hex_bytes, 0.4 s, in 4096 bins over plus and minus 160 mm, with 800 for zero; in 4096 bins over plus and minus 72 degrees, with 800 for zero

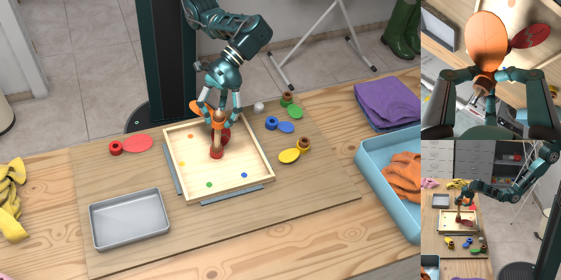R 42 782 689, -9 89 -45, 94 22 26, 31, tips 0 -27 153, 14 8 138, -25 14 154. Camera 966, 2 78 62, 100 -3 0

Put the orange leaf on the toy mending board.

74F79F6907ED8287FCCF68007BF812800800800800800800
